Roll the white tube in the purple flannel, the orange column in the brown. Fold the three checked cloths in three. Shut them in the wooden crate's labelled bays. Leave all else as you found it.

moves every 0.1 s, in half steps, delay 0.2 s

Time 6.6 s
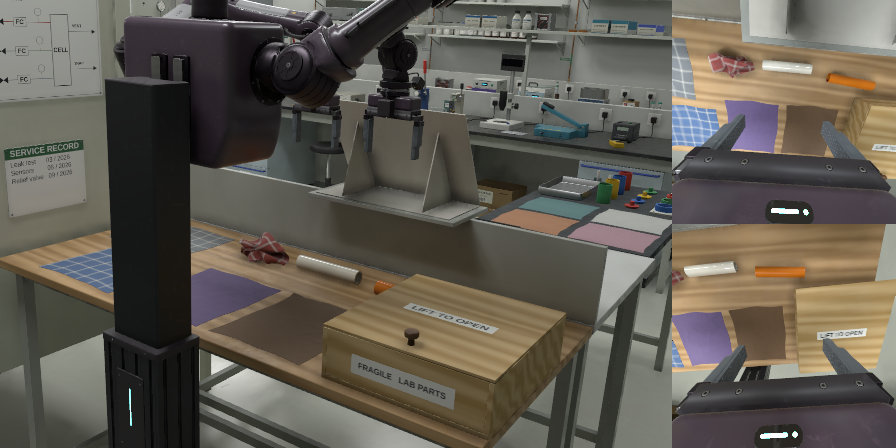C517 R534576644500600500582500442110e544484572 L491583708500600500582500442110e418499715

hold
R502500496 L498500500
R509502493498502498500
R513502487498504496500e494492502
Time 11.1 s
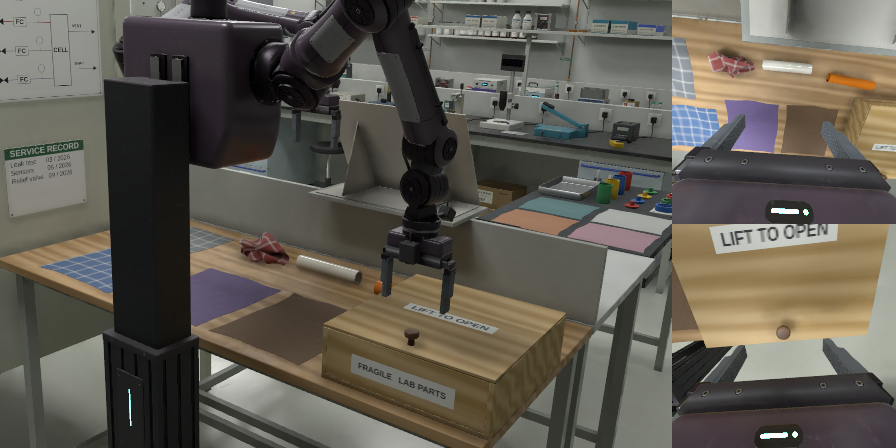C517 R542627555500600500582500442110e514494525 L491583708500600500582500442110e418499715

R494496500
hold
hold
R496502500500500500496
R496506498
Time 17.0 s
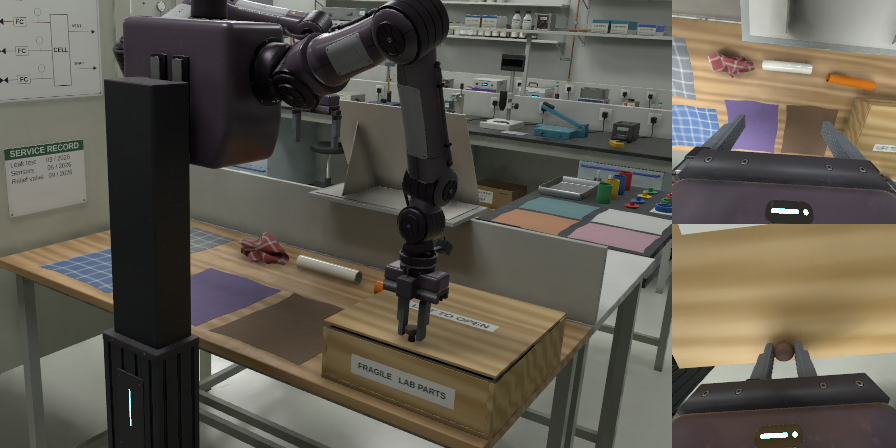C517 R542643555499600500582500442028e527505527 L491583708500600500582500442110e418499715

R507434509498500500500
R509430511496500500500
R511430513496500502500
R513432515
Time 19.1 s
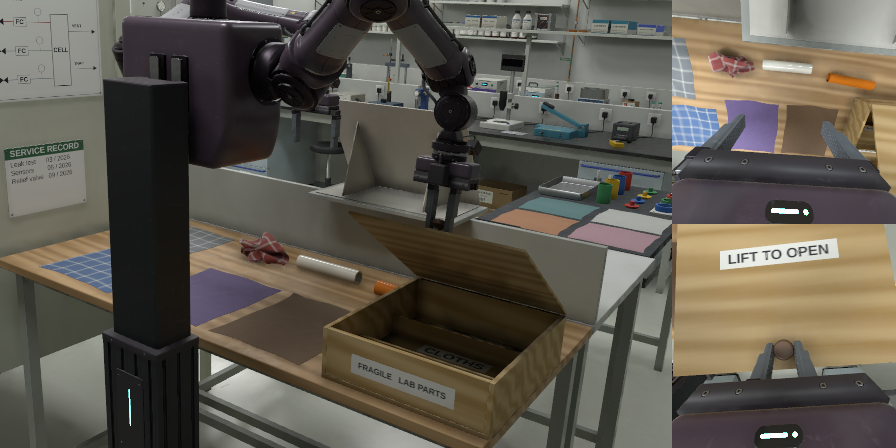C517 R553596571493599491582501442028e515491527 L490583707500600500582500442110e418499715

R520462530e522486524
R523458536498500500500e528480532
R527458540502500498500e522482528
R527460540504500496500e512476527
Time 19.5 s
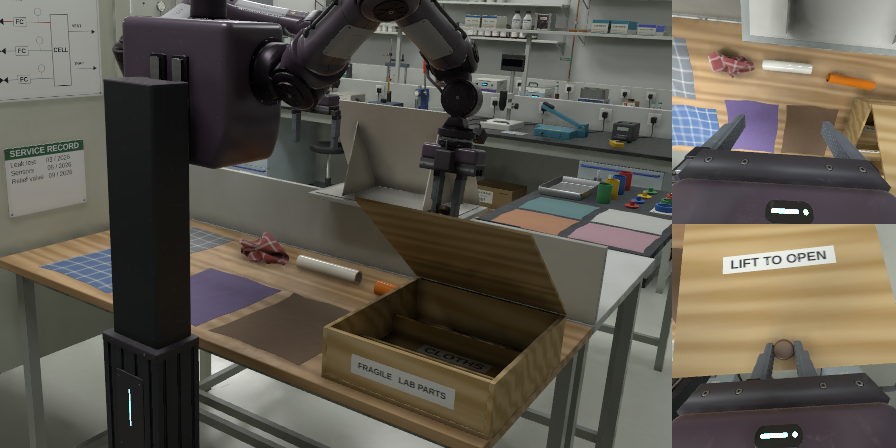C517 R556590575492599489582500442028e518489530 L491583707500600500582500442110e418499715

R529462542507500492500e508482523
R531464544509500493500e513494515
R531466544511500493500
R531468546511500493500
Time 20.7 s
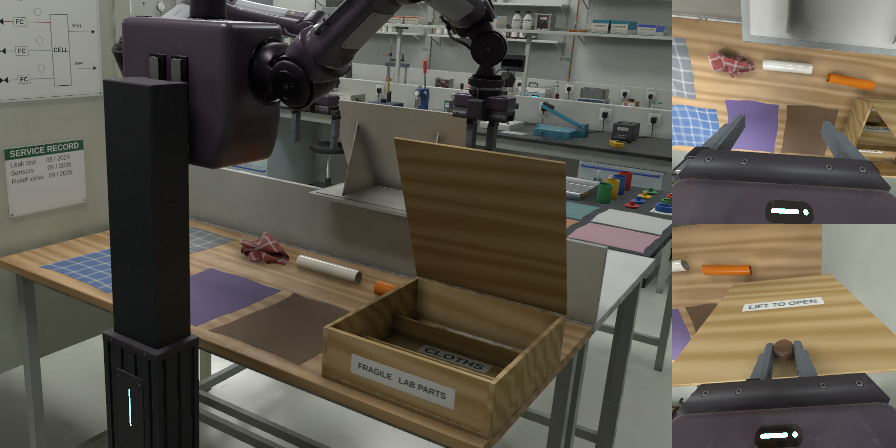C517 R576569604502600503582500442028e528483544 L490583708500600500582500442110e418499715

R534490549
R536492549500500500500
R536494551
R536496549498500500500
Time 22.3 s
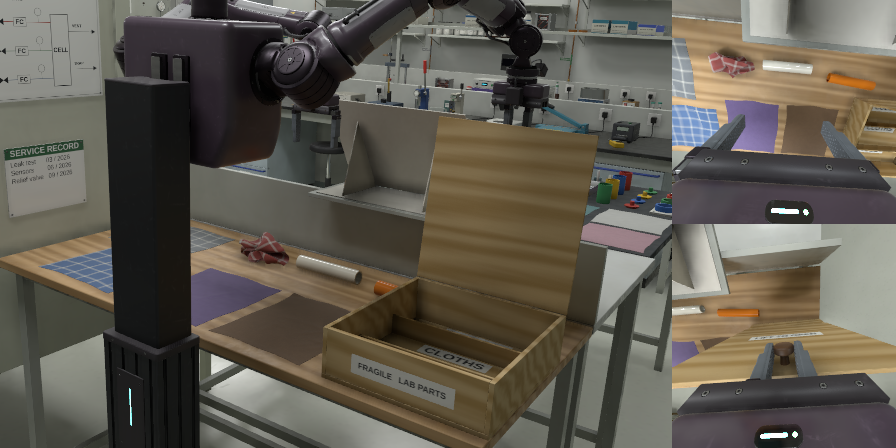C517 R602566641501600502582500442028e546484585 L490583708500600500582500442110e418499715

R500504500
R504504504
R509506513498500500500
R515508517
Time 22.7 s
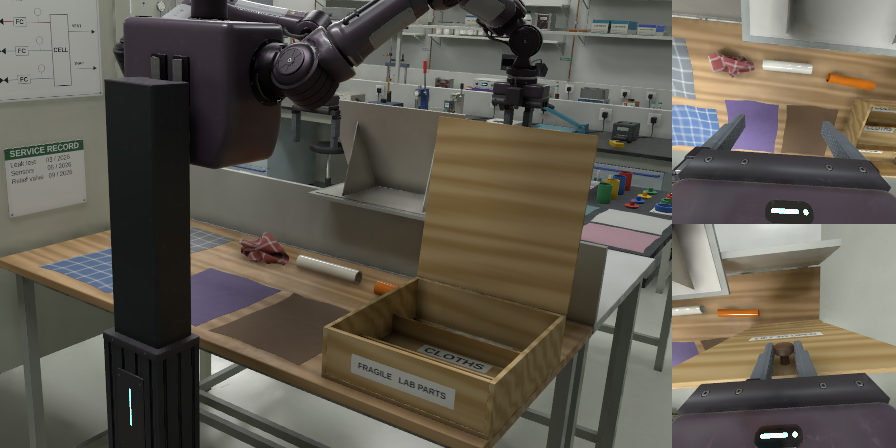C517 R602566641501600503582500442028e546484586 L490583708500600500582500442110e418499715

R515510519498500500500
R515510519498500500500
R511508513498500500500
R506506506
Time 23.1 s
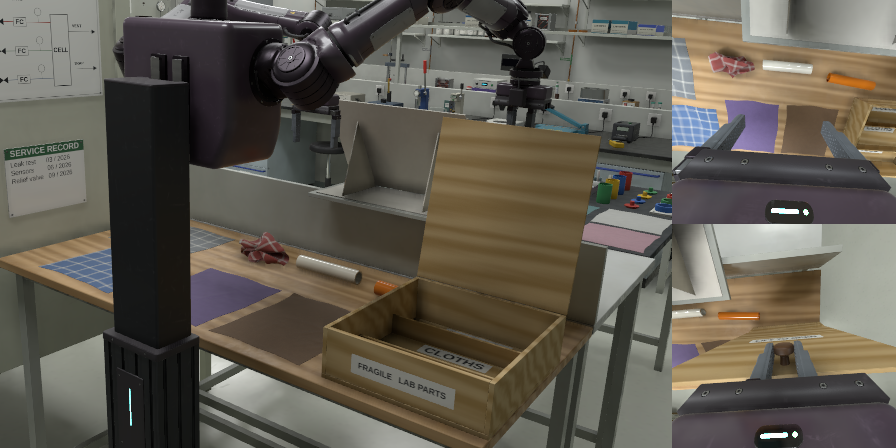C517 R605567645501600502582500442028e546485592 L490583708500600500582500442110e418499715

R502504500
hold
hold
hold
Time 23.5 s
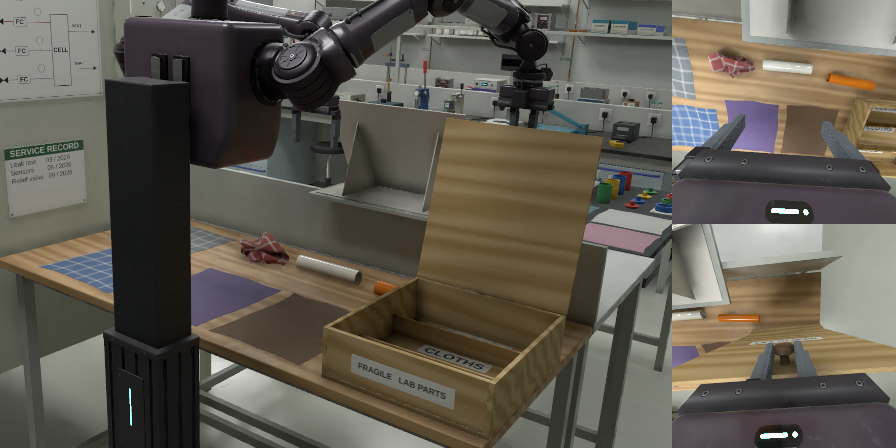C517 R607568648500600501582500442028e547487597 L490583708500600500582500442110e418499715

R498502496500500500522
hold
hold
hold
hold
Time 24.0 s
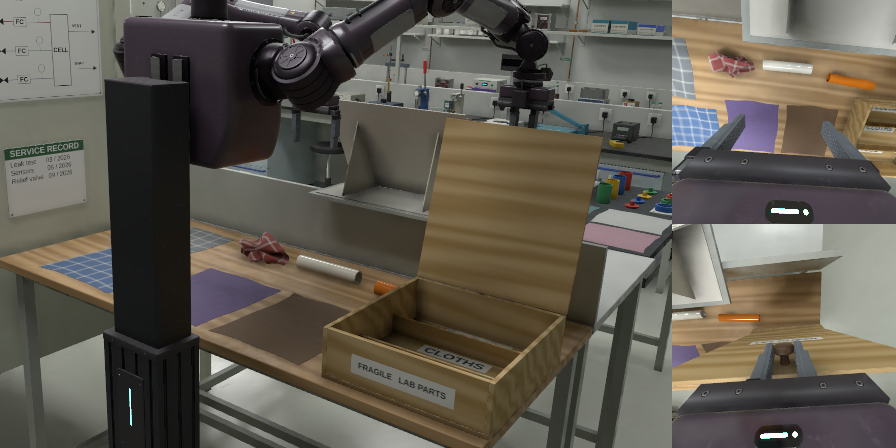C517 R607568648500600501582501443028e547487598 L490583708500600500582500442110e418499715

hold
hold
hold
hold
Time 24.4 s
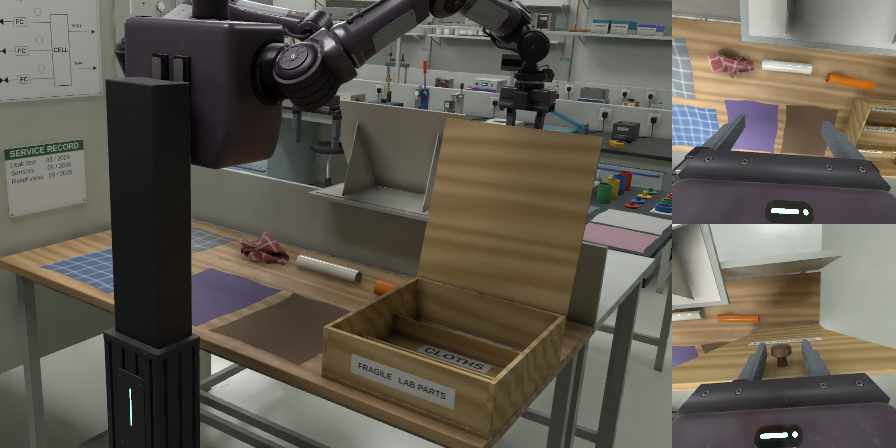C517 R608569647500600501582501442050e547487597 L491583707500600500582500442110e418499715

hold
hold
R494498498
hold
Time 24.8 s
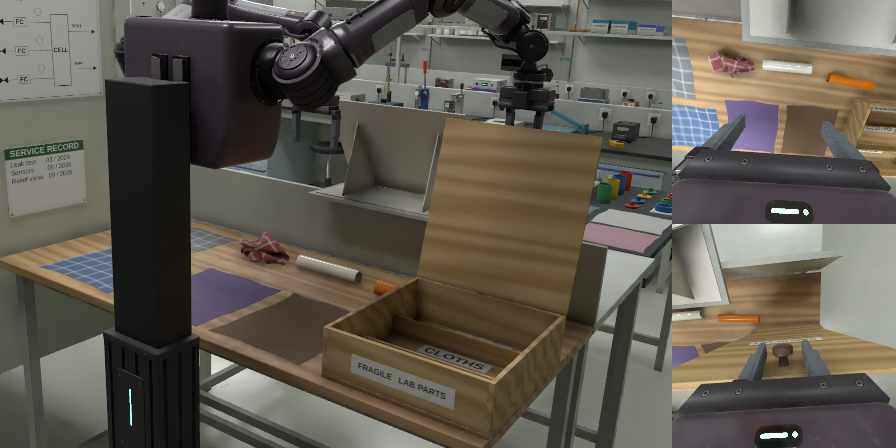C517 R607568648500600501582500443050e547487597 L491583708500600500582500442110e418499715

hold
hold
R494492498 L494504498500504500500
R494486498 L494510498502508498497e506492494
R496476498 L494520498502514498500e507486492
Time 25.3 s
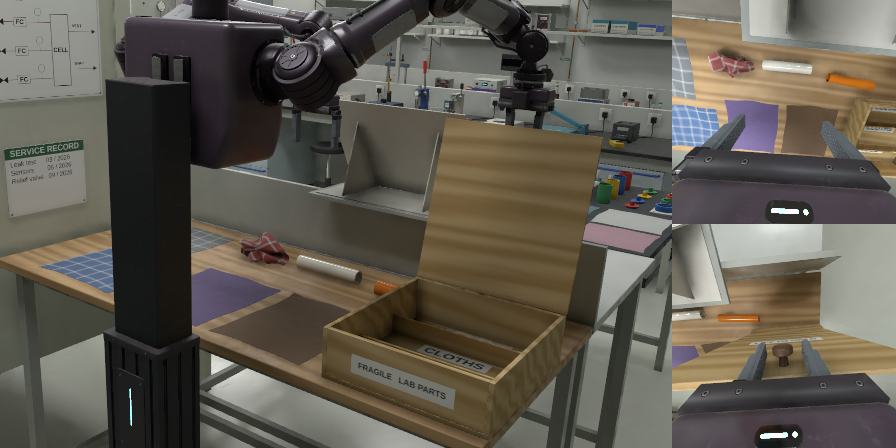C517 R607568647500600501582500442050e547487597 L491583708500600500582500442110e418499715

R496466498 L494528496504520498493e509490493
R496456500e498504522 L492536493504526496500e508500497
R494450498e504514522 L492542493504528496490
R490454493e503510518 L494544498506530496500
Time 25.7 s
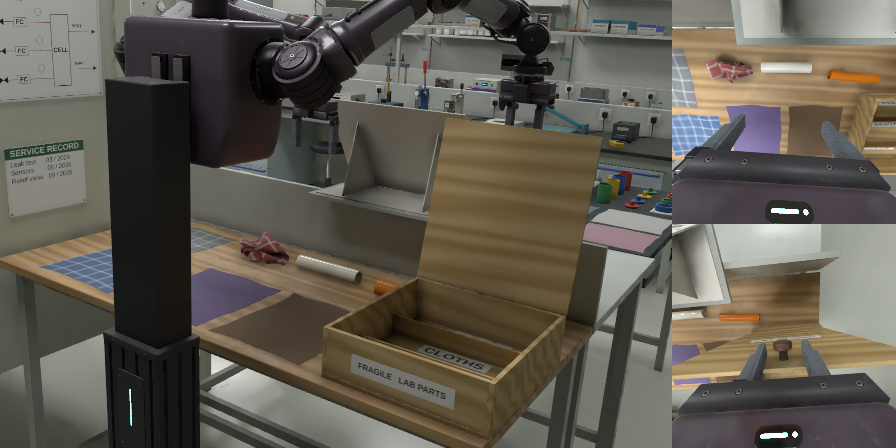C517 R607564647500600501582500443050e545485598 L490587707501600502575501434110e418497714

R489462491e499504512 L496546498506532496497
R485474485500494498500e495492492 L500546502506532498500
R480486478502488496500e492484471 L502548506508530501497
R476494472502488496500e491480459 L504548506508530501500
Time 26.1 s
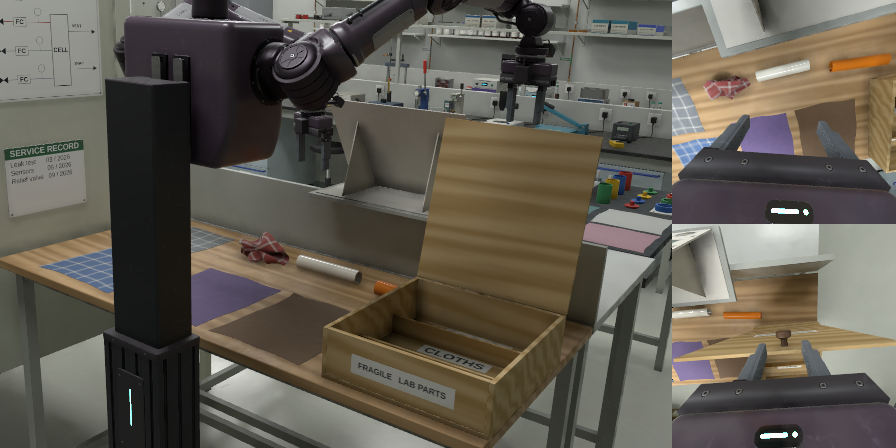C517 R606554646500600501582500443050e546485598 L490597706504600505558502418097e419499715

R474498470502488496500e491482457 L503546508506532500497
R472500472502486496500e493490457 L505548510506532502500
R474500472502486496500e495496458 L505548510506530502497
R476500474502486496500e491494461 L507546511506530500500
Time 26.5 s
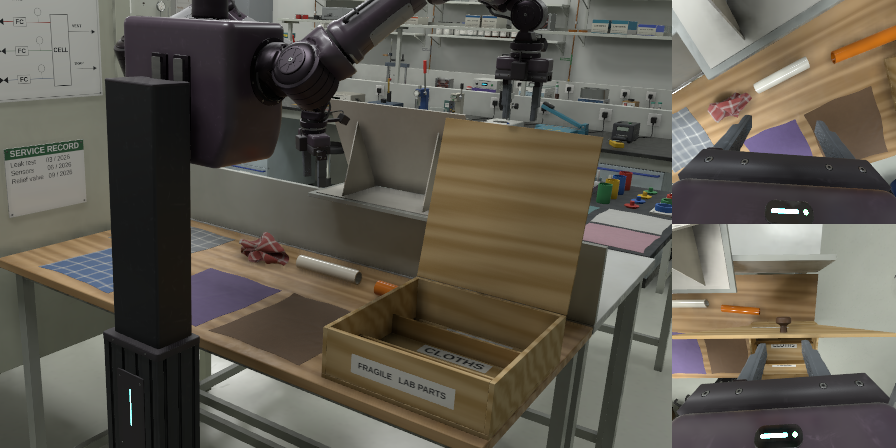C517 R602552641503600503587499450050e544481587 L491608708505599510536507407091e423503714

R474500474502486498500e487490463 L507548513508530501497
R472498472502486498500e489494463 L505548510508530501500
R472498472502488496500e493500461 L505546508506532500497e520534500
R474500472502488496500 L505546508506532500500e514544505
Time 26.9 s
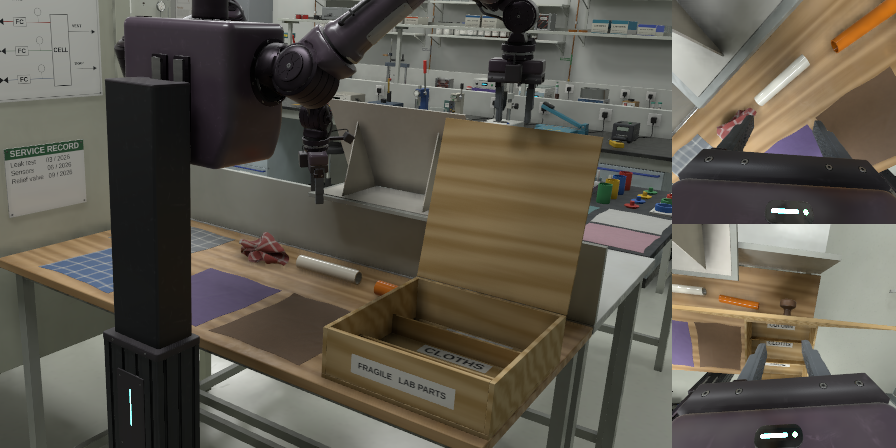C517 R597553635505600505592498460050e541479576 L493619711505599513513512402085e429507713

R474500472502486496500 L505548510508530501497e510550507
R474498474502486496500e487500465 L505548510508530501500e510550505
R474498472502488498500e480492470 L505548510506530500497e508548503
R474498472502486498500e482496469 L507548511506532500500e508548503
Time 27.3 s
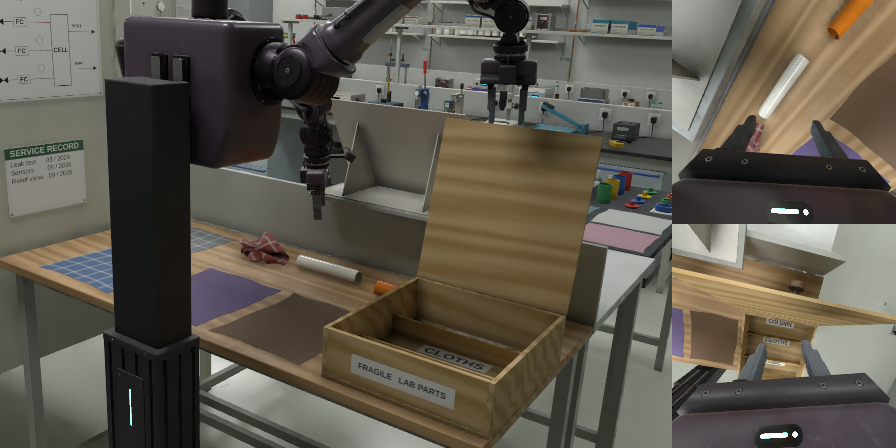C517 R592553629507599508595495470050e539480565 L495630713508598517489518402079e432516714

R474500472502486496500e487506465 L507548509508532501497e506550500
R476500472502486496500 L507546509508530501500e506550500
R476498472502488498500e497506490 L507544509506530500500e504546498
R478498476502490498500e486504473 L505540508506526500500e502542498
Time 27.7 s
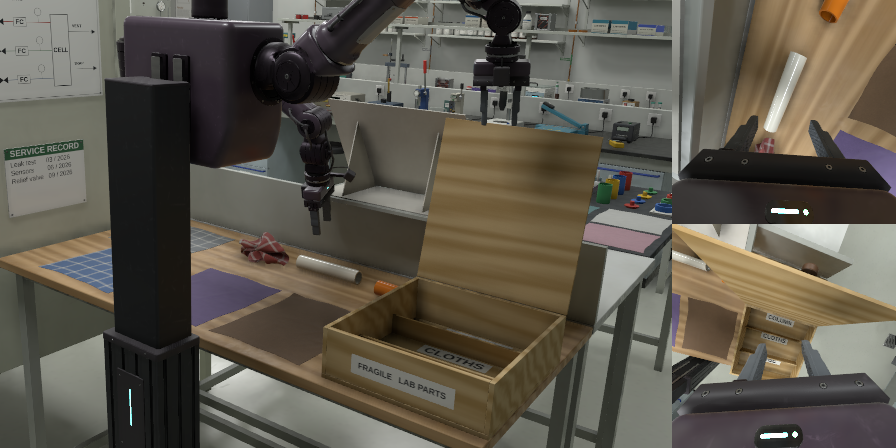C517 R587554624509599511598493480050e534480556 L498641715511597519466522409073e433526715

R480500478504490496500e484502475 L504534506506522500497e500540498
R483498485502492498500 L502524504504516500500e498534498
R489498491500496498500 L498514502502510500500e500522498
R492498495 L498506502
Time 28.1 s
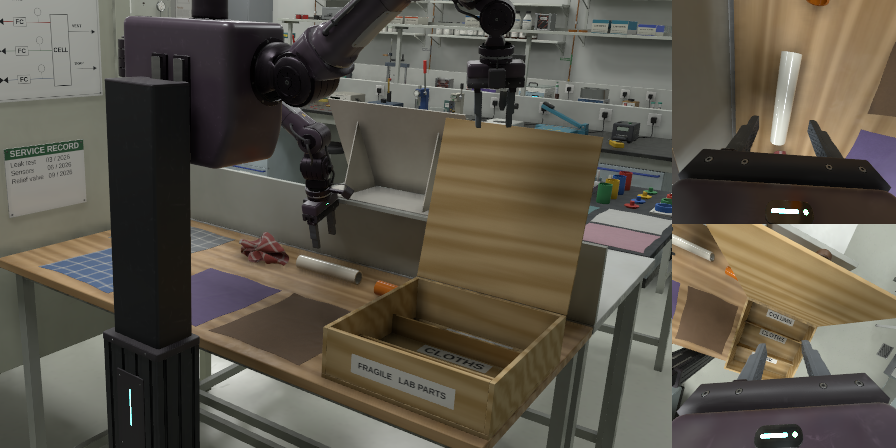C517 R584554618510599514599492488050e530482548 L500651717514597521448526419070e433535715

hold
hold
hold
R496498498
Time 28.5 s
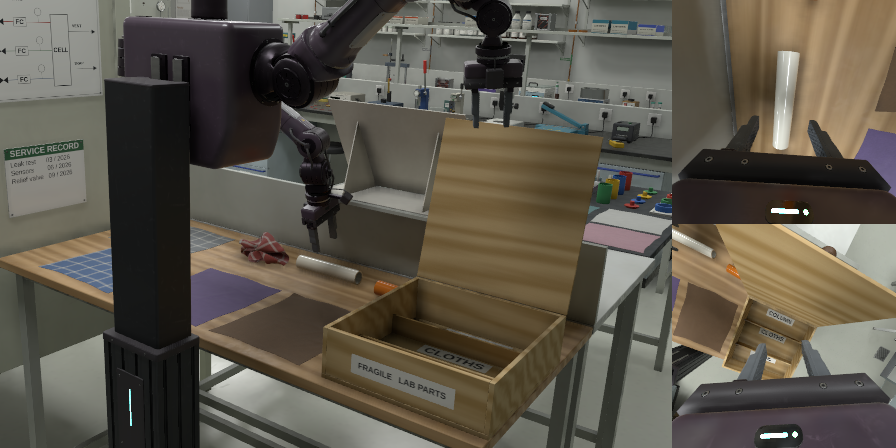C517 R582554617510598514599491490050e529482546 L500653718515597521444526421070e432538715

hold
L496496500
R498498498 L494496500
hold
hold
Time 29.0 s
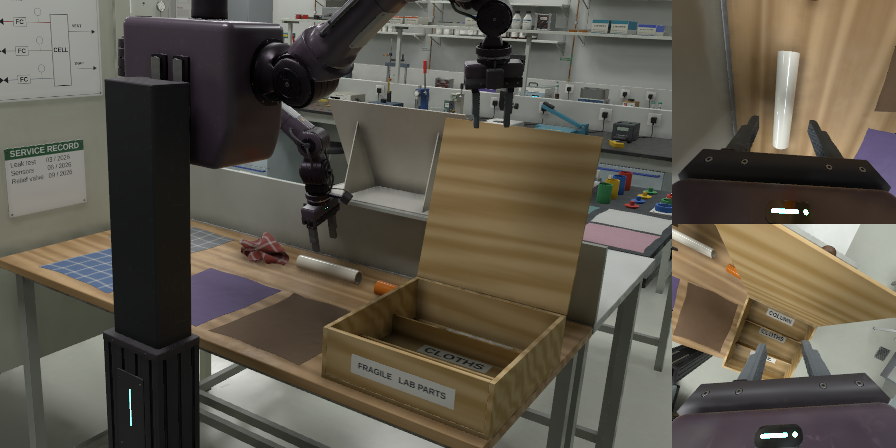C517 R582554617510598514599491490050e529482546 L500652718515597521444526421070e432538715

hold
L498504500
L498514502500500500496e500522496
L500528504e505534492
L501540508e507540488
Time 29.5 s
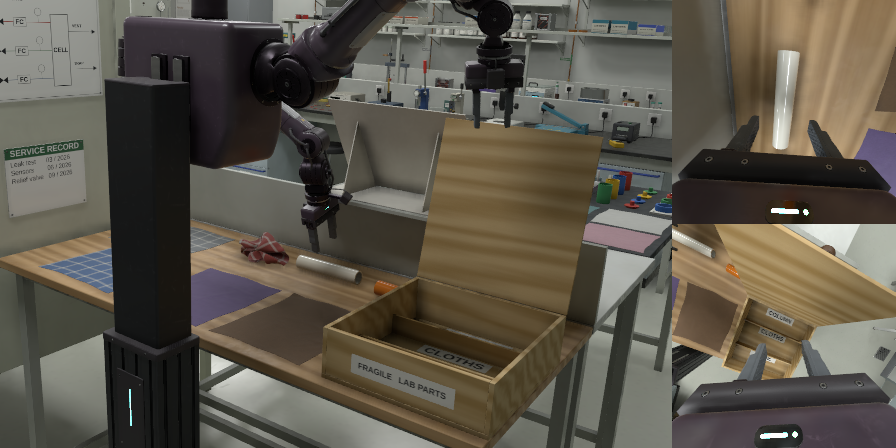C517 R583554617510598514599491490050e529482546 L500653718515597521444526421070e432538715

L505548508e511544483
L507550511500500498496e511548481
L505544508e509544481
L501536508500500500496
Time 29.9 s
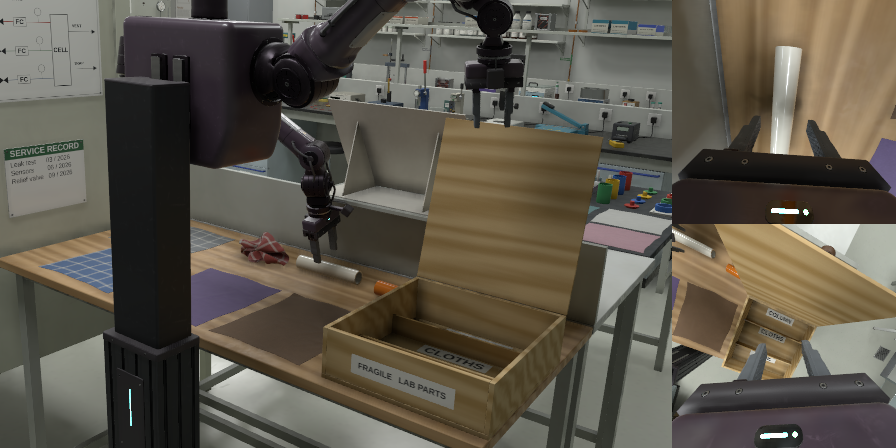C517 R583554617510598514599491490050e529482546 L501663720515597521444526421062e433546713

L502528506
L500524504
L500516502e501524488
L500508502e497522492
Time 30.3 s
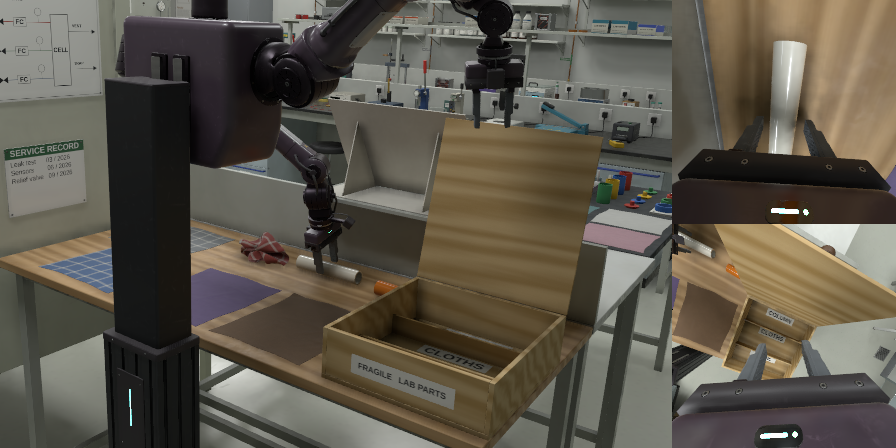C517 R583554617510598514599491490050e529482546 L502671722515597521444526421058e435554709

L496504502
L496500500502500500497
L498498498500500500497
L498498498
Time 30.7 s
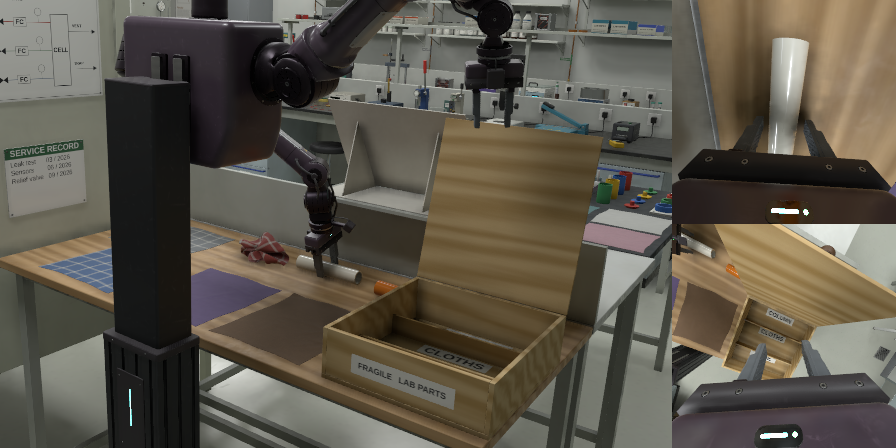C517 R583554617510598514599491490050e529482546 L502673722515597521444526421058e434557708

hold
L496498500500500498496
hold
R494498500 L496498500500500500496
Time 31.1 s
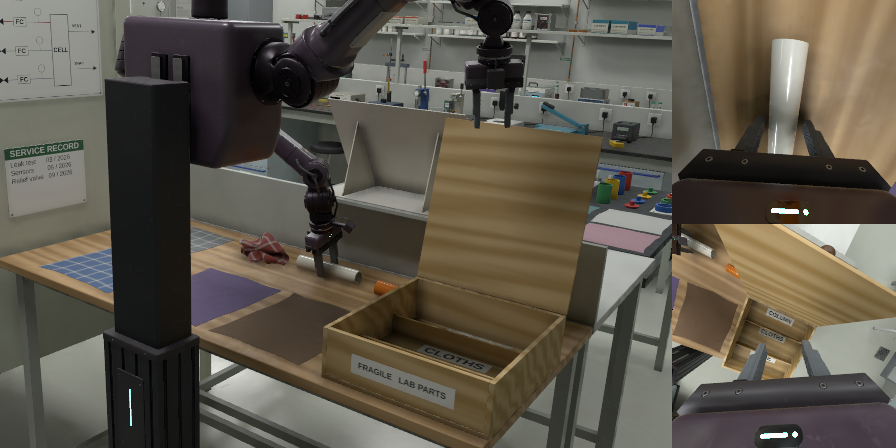C517 R583554617510598514599491490050e529482546 L503673722515597521444526421051e434557708

hold
L498498498500500500496
hold
L498498498500500500496
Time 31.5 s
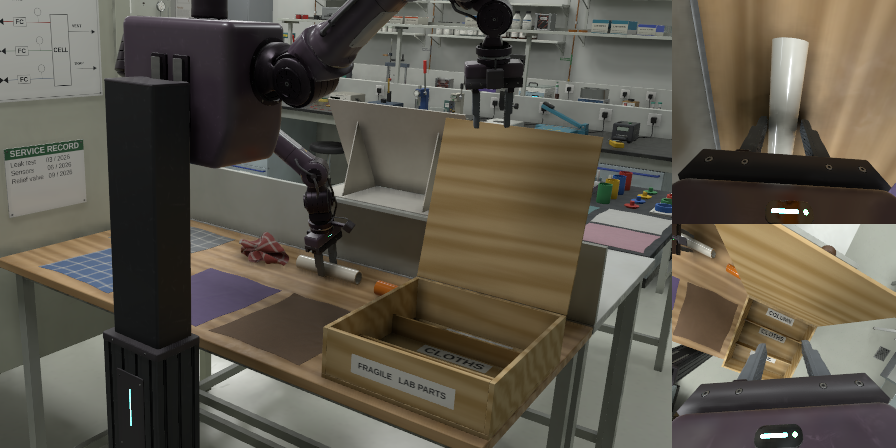C517 R583554617510598514599491490050e529482546 L502673722515597521444526421043e434557708

hold
L496500500500500500496
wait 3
L494492498
L494482496
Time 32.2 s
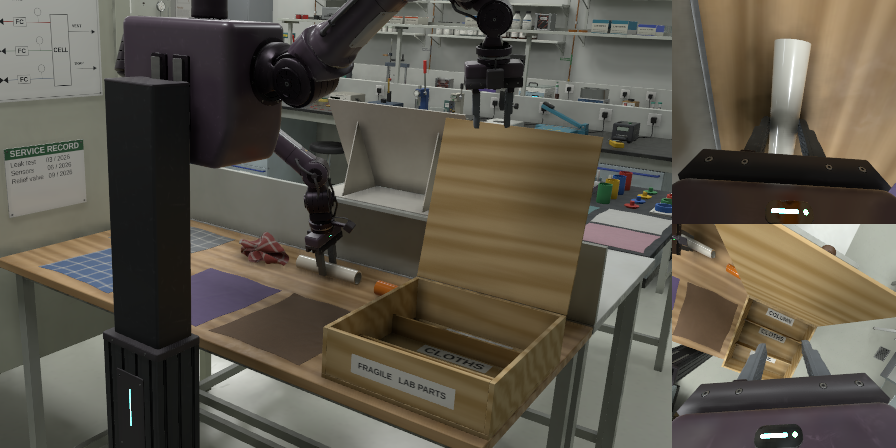C517 R583554617510598514599491490050e529482546 L503673722515597521444526421040e434557708

L494466494
L491452489
L483440487
L473440480
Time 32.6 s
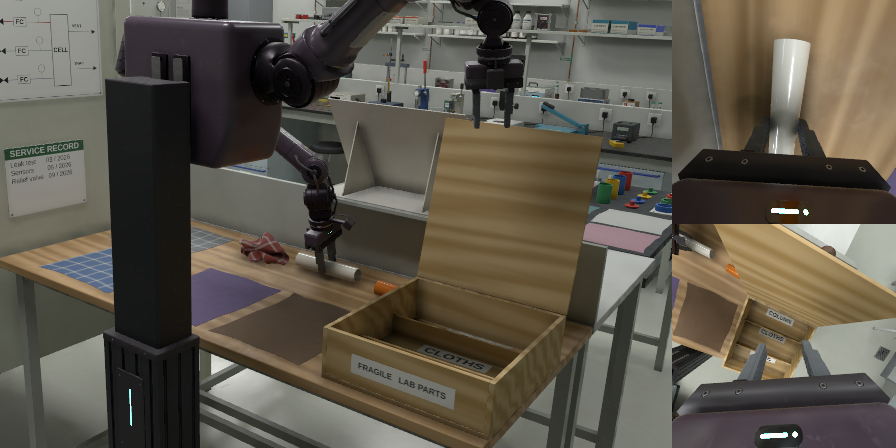C517 R583554617510598514599491490050e529482546 L502670721515597521444525421039e433555710

L452452470498500502500e468464528
L431468463494500504500
L415482460492500505500
L409494457492500505500
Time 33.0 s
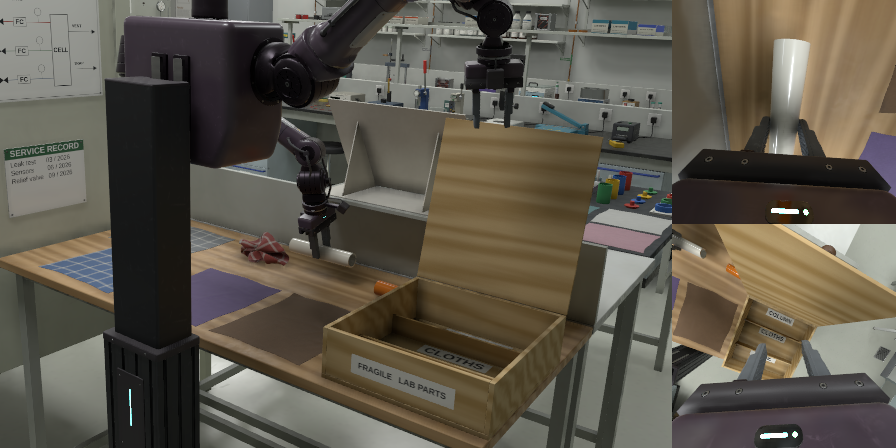C517 R583554617510598514599491490050e529482546 L496658716514597520444525421039e426547716

L407498455492500505500e449496516
L405500455492500505500e451490514
L407498455492500505500
L407498455494500506500
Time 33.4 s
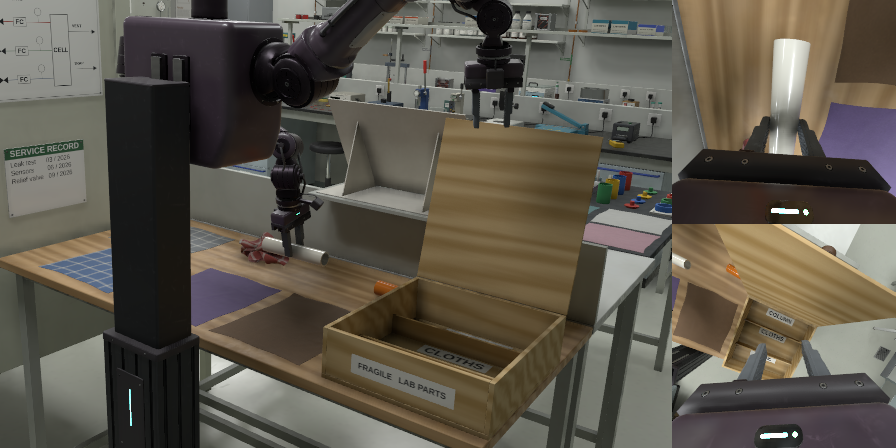C517 R582554617510598514599491490050e529482546 L477656707511598515443518420039e413544722

L409498455494500506500
L407500457491500507500
L407498457492500505500
L407500455492500505500e426510496
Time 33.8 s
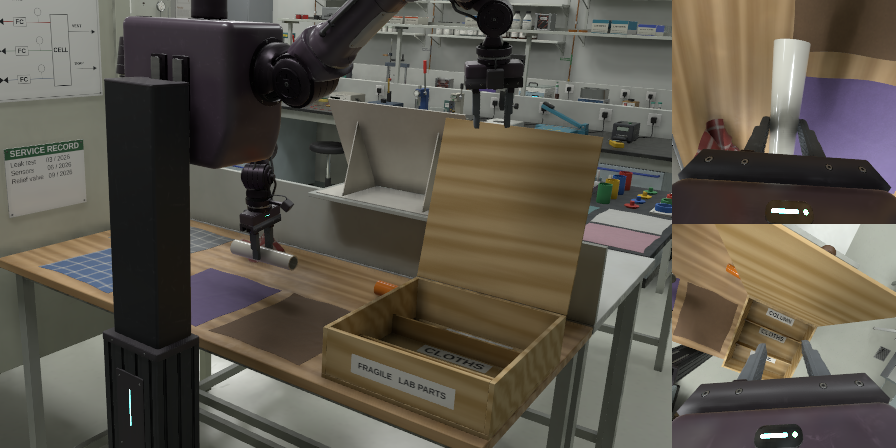C517 R583554617510598514599491490050e529482546 L457656697507599509443511419039e400543724

L409506455492500505500e427516490
L415512458491500507500e427522486
L440524471e451526484
L465538485e481522491
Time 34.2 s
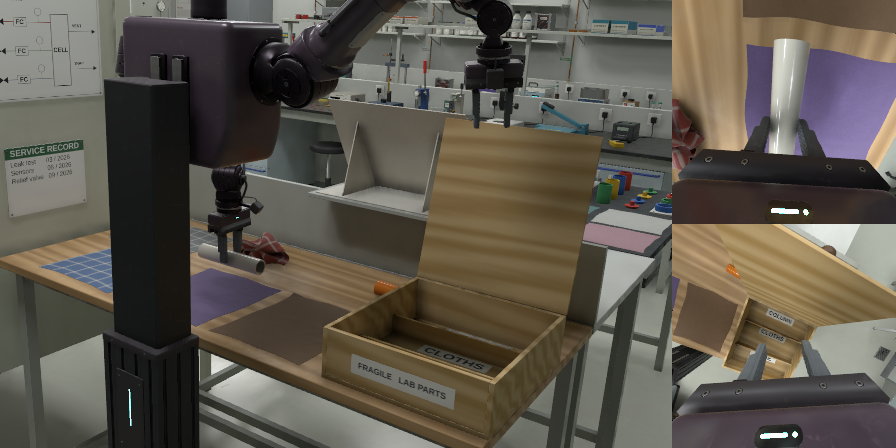C517 R582554617510598514599491490050e529482547 L437657688502600503442503418039e385545723

L484540493
L496536498
L500526500
L498514498e496512496
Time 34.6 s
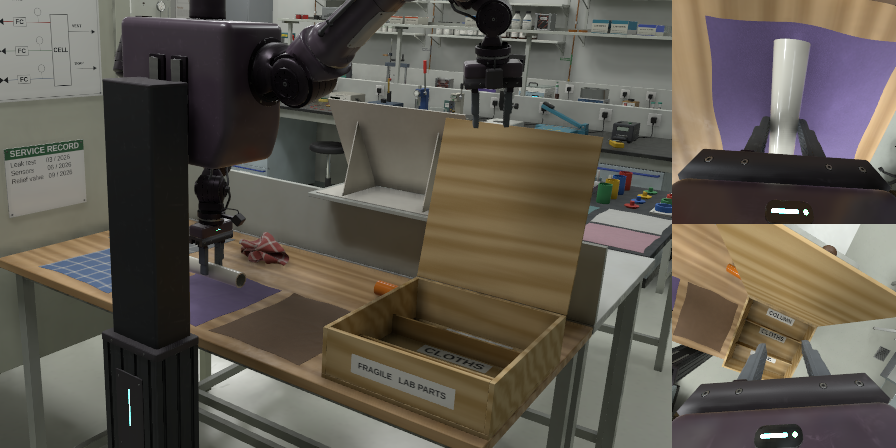C517 R582554617510598514599491490050e530482547 L428665684500600501442500418039e378551721

L496504498
hold
hold
hold
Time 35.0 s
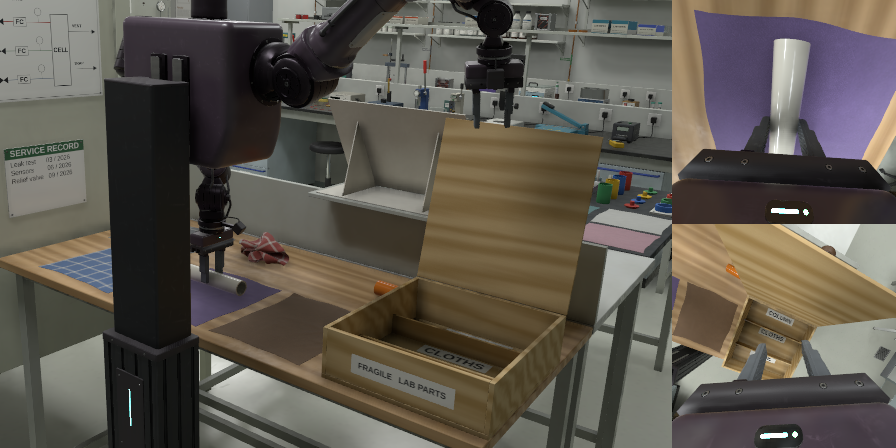C517 R583554617510598514599491490050e530482547 L428669684500600500442500418039e379554720

hold
hold
L500498500
hold
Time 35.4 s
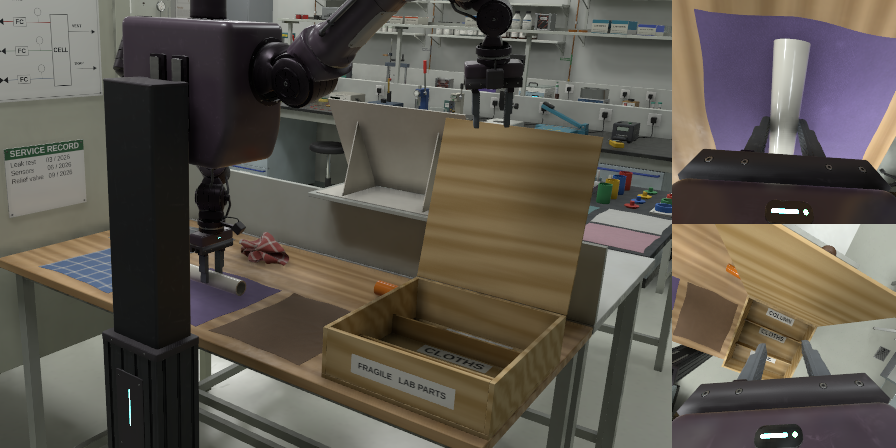C517 R583554617510598514599491490050e530482547 L428669684500600501442500418039e379554720

L500498498
hold
L498498500
hold
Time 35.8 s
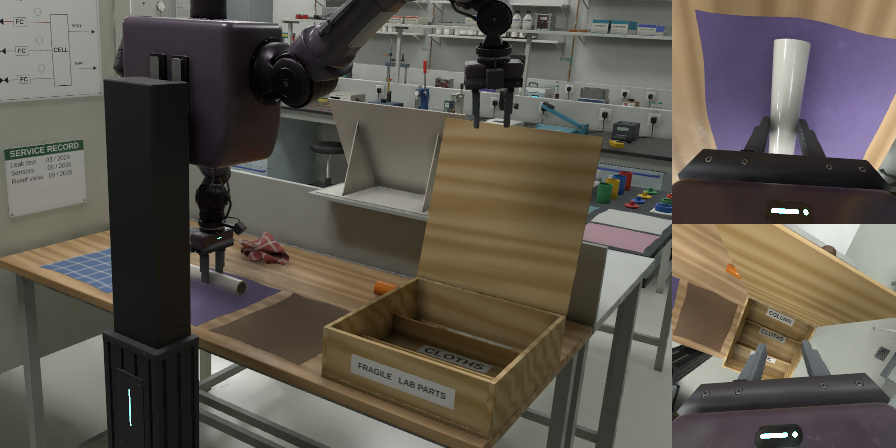C517 R582554617510598514599491490050e530482547 L428669684500600501442500418039e379554720

L498500500
L498502498
L498506498
L498512500
L496514500
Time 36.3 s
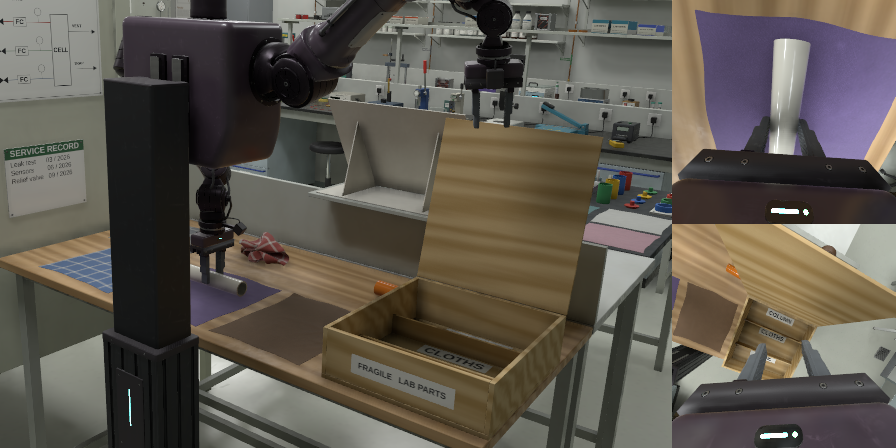C517 R582554617510598514599491490050e530482547 L428670684500600501442500418039e379554720

L496510498
L498504498
hold
hold
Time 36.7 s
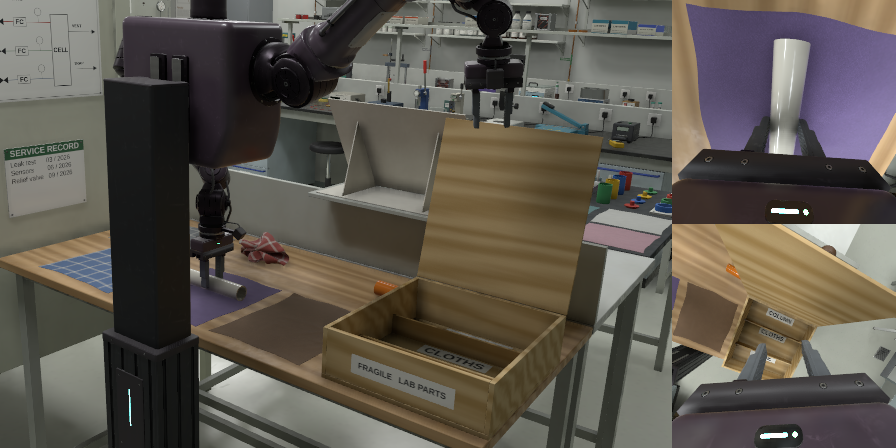C517 R583554617510598514599491490050e530482547 L428673684500600501442500418039e380556719

hold
L498500500500500500516
hold
hold
hold
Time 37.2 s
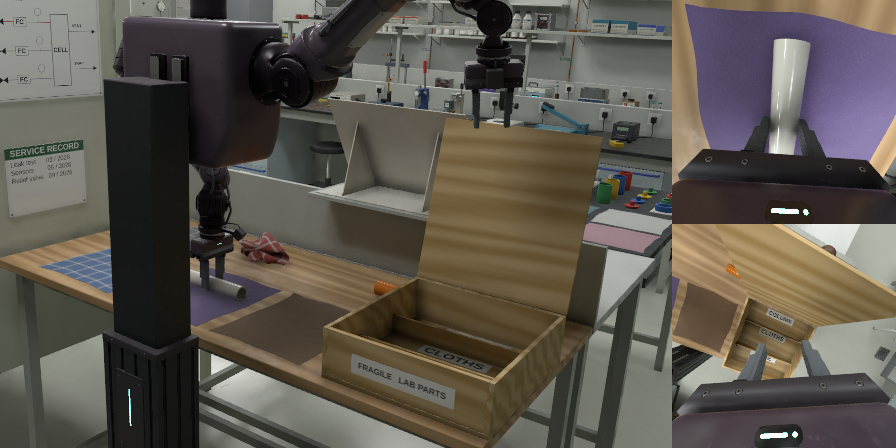C517 R583554617510598514599491490050e530482547 L428673684500600500442500418039e380556719

hold
hold
L498496500
L498490500
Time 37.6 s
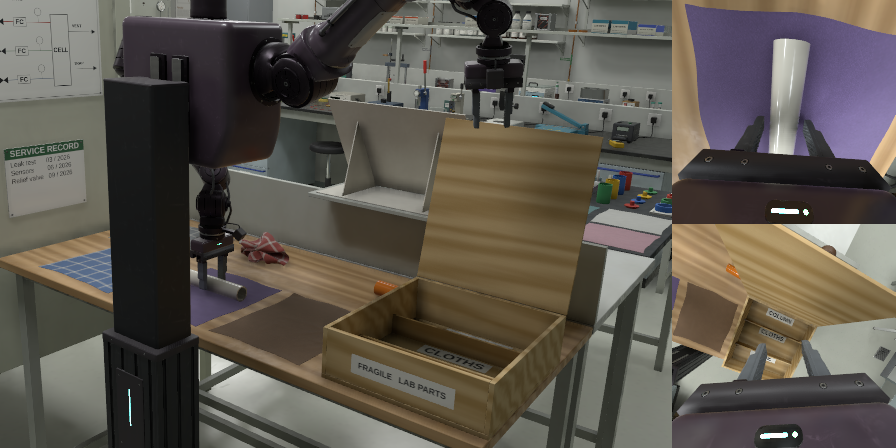C517 R583554617510598514599491490050e530482547 L428673684500600500442500418055e380556719

L498480500
L498470498
L500460498
L506450500
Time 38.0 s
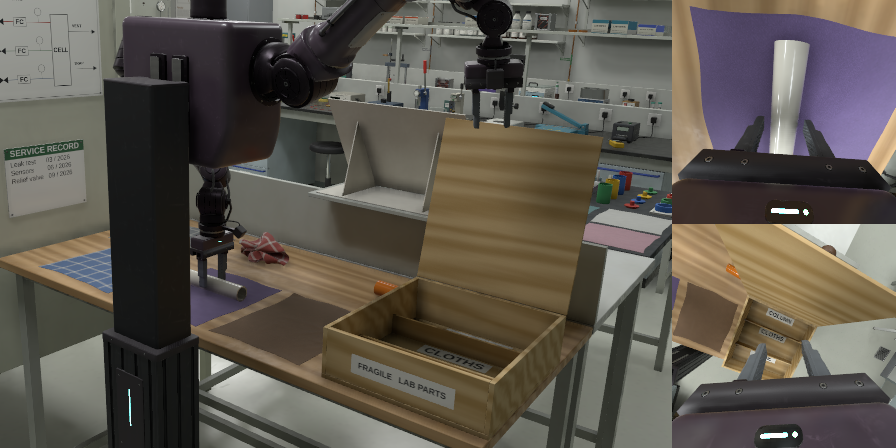C517 R583554617510598514599491490050e530482547 L428671684500600500442500418055e379555720

L522448504
L546452507e539484513
L567458511500500500497e561488515
L577466512e571492511
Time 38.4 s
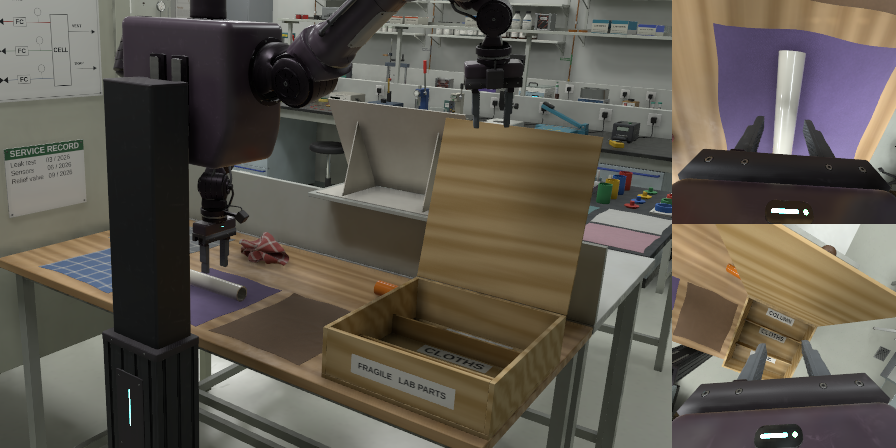C517 R582554617510598514599491490050e530482547 L431660684500600501442501418055e378551721

L579472512500500500496
L579472512
L571474511
L557476510
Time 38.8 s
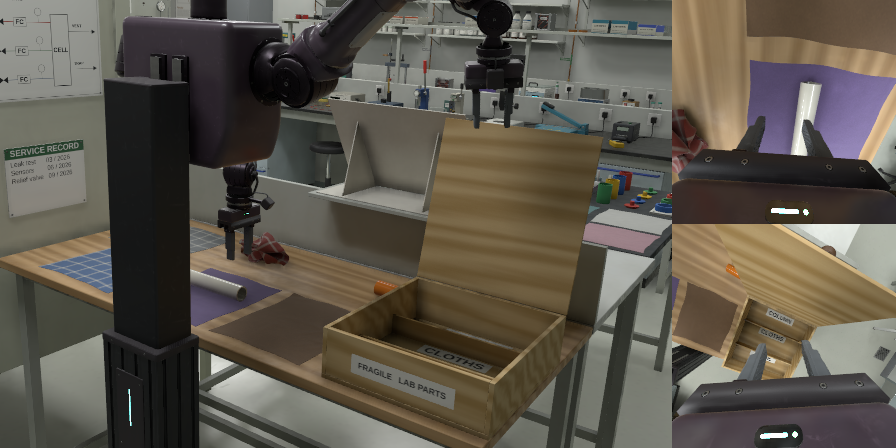C517 R583554617510598514599491490050e530482547 L447653687500600500442500418051e392548723

L544482507
L528490504
L514494503
hold
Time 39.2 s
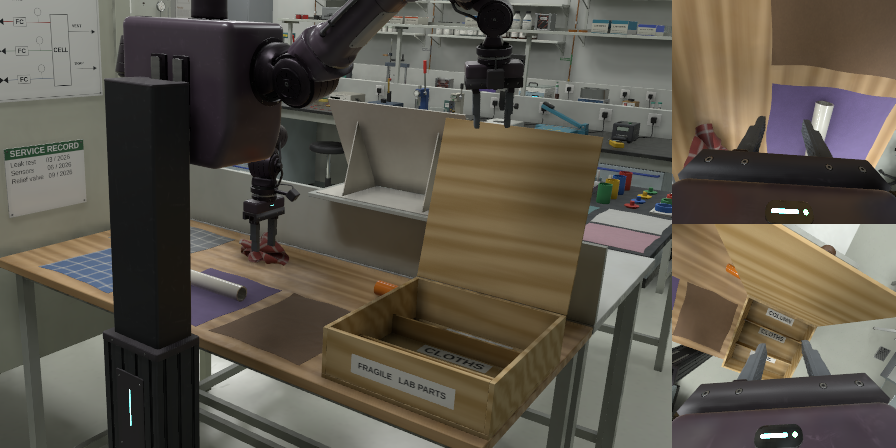C517 R583554617510598514599491490050e529482546 L461648689500600500442500418051e403547723

hold
hold
hold
hold
L496500500
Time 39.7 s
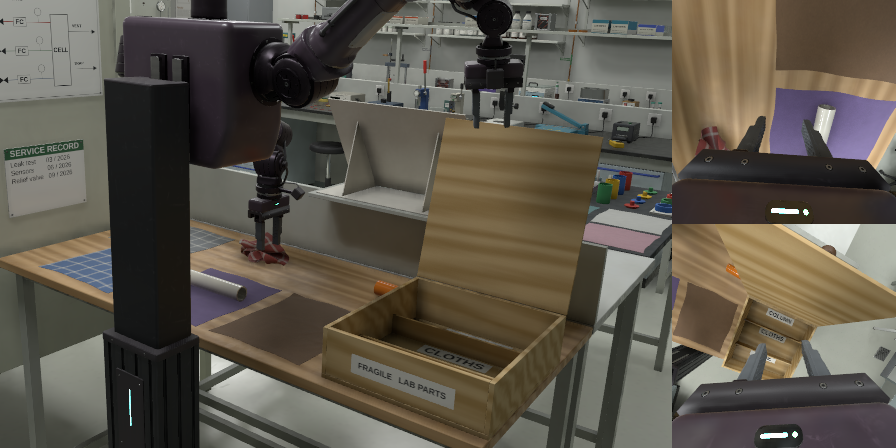C517 R583554617510598514599491490050e529482546 L463647690500600500442501418051e405547723

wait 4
R498502498
R498510494502502502500
R501520490504504504500
R501530490506504506500
R501538490507506509500
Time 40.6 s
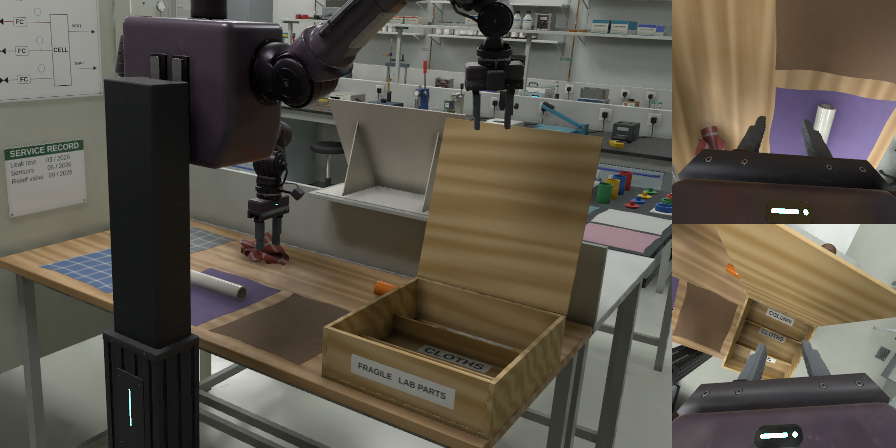C517 R583555617510598515599492489050e530483546 L463647690500600500442501418051e405547723

R499548490509506509500e523544482
R495560492509506511500e528556480
R488570497509504513500e529560484
R481578507509504515500e531566488
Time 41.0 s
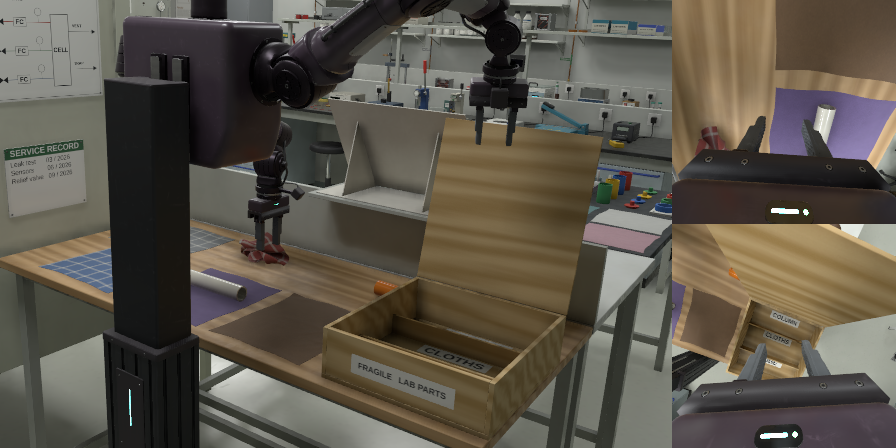C517 R584564615504598520599499485050e533490542 L463647690500600500442501418051e405547723

R475586516509502515500e535574493
R464594525509500517500e536580499
R451598538509496519500e538584507
R438598552509494519500e537590515
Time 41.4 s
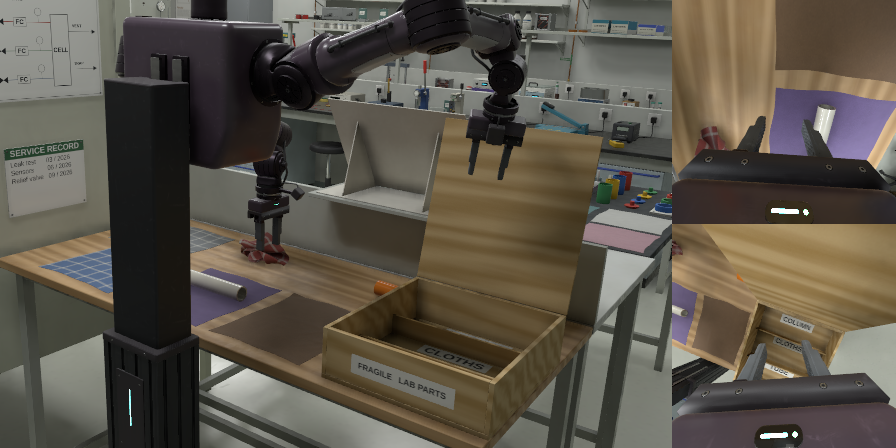C517 R581582616494596527598511483050e539504538 L463647690500600500442501418051e405547723

R425596563507490517500e538592529
R412592572505484516500
R400586579505480514500 L496498500
R390578580503478512500e533582565
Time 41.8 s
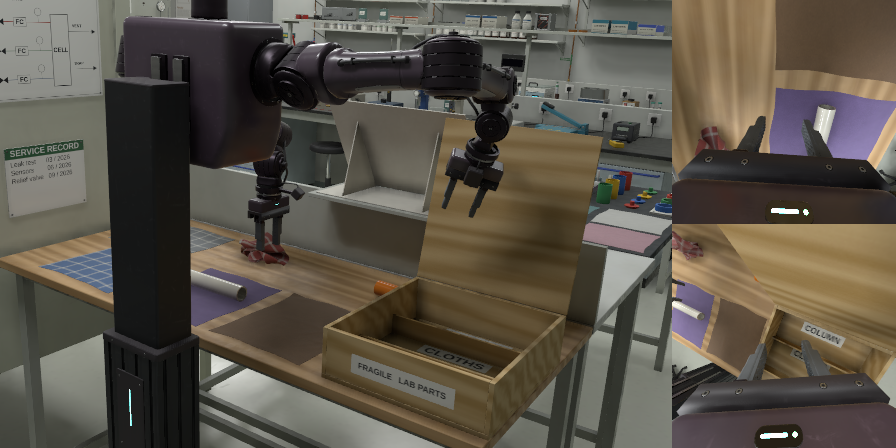C517 R568604627479592532596526488050e547523541 L463647690500600501442501418051e404547723

R384568580501474508500e530568576
R382556577502470504500e528556586
R376552569500466502500e523550596
R379544559498464498500e518538604
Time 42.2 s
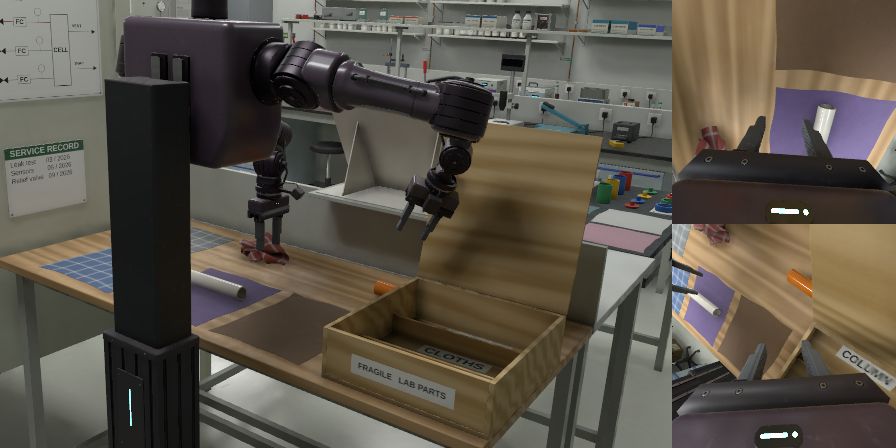C517 R545622645464589529593535506050e554540555 L463647690500600501442501418051e404547723

R386538548499464492500e512526605
R397534536499464488500e506516605
R408530525499462486500e500508604
R423528516499462484500e497494600
